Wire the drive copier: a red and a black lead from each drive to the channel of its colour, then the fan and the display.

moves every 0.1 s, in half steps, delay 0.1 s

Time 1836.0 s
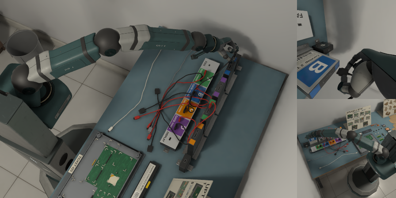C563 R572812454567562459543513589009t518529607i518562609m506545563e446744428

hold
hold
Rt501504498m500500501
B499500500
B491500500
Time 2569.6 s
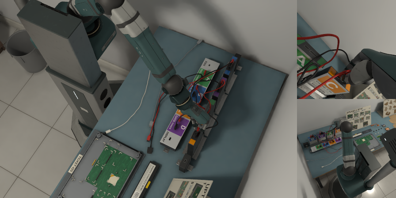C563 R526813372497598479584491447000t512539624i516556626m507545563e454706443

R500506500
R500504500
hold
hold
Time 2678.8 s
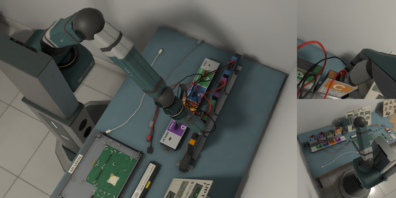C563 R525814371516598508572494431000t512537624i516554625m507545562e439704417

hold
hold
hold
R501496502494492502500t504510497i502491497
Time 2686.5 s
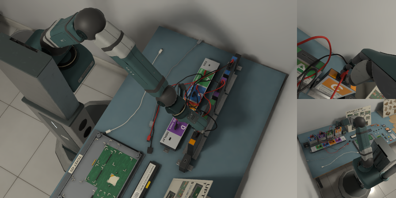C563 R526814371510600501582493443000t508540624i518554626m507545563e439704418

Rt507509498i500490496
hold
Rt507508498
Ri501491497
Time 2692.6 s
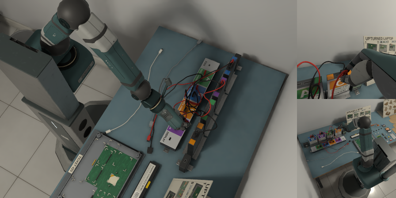C563 R514805375550585515541492409000t510538624i516555626m507546563e428695422

R506496501486476527500
R504496502486474524500
R504498502485474523500
R504498502484472521500
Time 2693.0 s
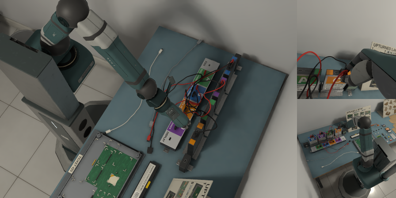C563 R515805375530595513559492419000t510538624i516555626m507546563e428695423

R504498502482472520500
R503498503483472517500
R504498505483472517500
R504500505481470515500
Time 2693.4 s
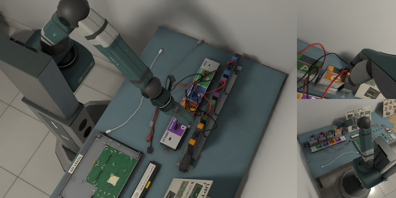C563 R515804375514599505575492434000t510538624i516555626m507546563e429695423

R505500503480470514500
R503500503480470514500
R501500504482472512500
R501500504488482507500
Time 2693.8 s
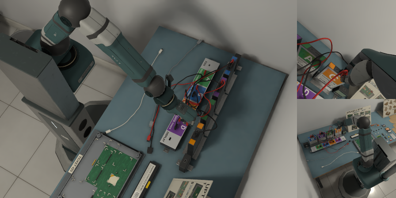C563 R515805375504600492588493454000t510538624i516555626m507546563e430695423

hold
hold
hold
R469516494506514495500t504512497i501490497
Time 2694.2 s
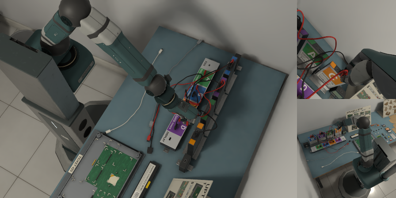C563 R515805376502599489591493459000t510538624i516555626m507546563e430695424

R439534488512526493500
R432554489515530490500i502489496
R441568494515530490500i502488496
R455580495514526491500
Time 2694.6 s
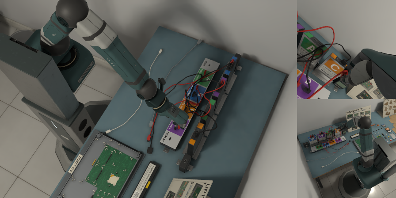C563 R504813374507600497582492443000t510538624i516555626m507546563e429696420

R466584497511522491500
R477576498509518492500
R486564499508514494500
R493548498505510496500
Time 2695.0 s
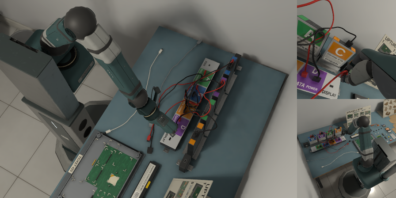C563 R498830374513599504572493431000t510538624i516555626m507546563e435703414

R496536498502506496500
R497520500500504497500
hold
hold
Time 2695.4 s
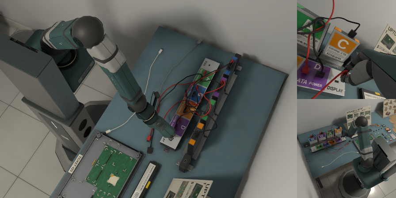C563 R497836374516599505568493428000t510538624i516555626m507546563e438707412

hold
hold
R502508499503500503500
R503518500505500506500
R501528502505500506500
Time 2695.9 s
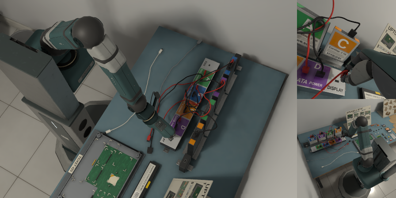C563 R497837374514599506569495427000t510538624i516555626m507546563e439708411

R501532502505498506500
R501522502
R500508500501500502500
hold
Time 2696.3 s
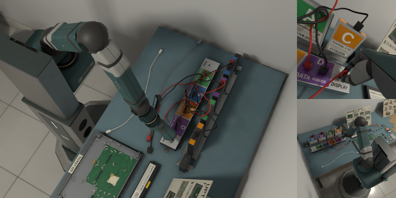C563 R498843375510599509569499428000t510538624i516555626m507546563e441711410

hold
R500500500497500497500
R500500500496500495500
R497500500495500494500
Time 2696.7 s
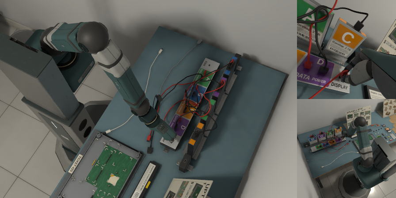C563 R498843375512599508569497428000t510538624i516555626m507546563e441711409

R497502500495500494500
hold
R500500500
hold
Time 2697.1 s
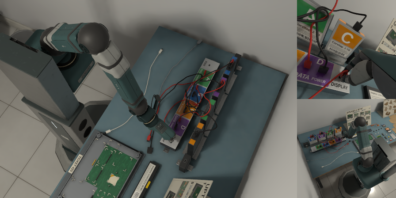C563 R497843374515599505569493428000t510538624i516555626m507546563e441711409

hold
R500500500503500503500
R502500499504500505500
R502498499505500506500
R500500500505500506500
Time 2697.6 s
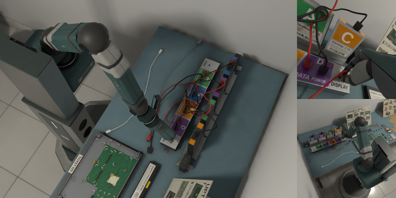C563 R498843374513599507569496428000t510538624i516555626m507546563e441711409

R500500500504500505500
hold
hold
hold
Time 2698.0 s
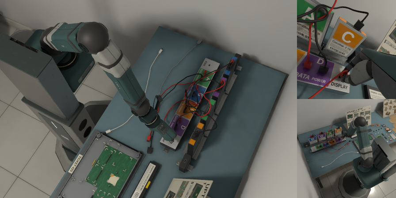C563 R497843374510599509569500427000t510538624i516555626m507546563e441711409

hold
R503498500
R503500500
hold
R500502500
hold
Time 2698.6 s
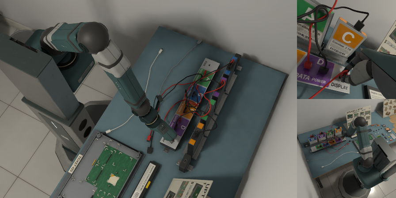C563 R498843374510599509569500428000t510538624i516555626m507546563e441711409

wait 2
R500502500
hold
R498504501
R498506501
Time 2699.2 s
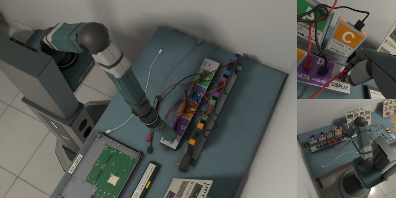C563 R498843374510599509569500428000t510538625i516555626m507546563e441711409

R500506500
hold
hold
hold
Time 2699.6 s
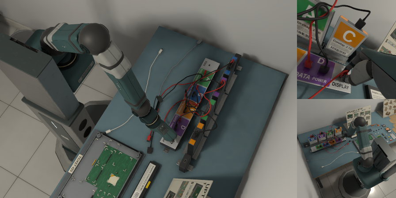C563 R498844374510599509569500428000t510538625i516555626m507546563e442712409

R500504500
R500506500
hold
hold
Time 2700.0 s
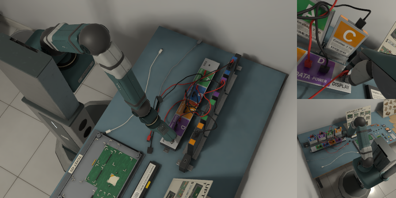C563 R498845374510599509569500428000t510538625i516555626m507546563e442712409

hold
R500504500
R500506500
hold
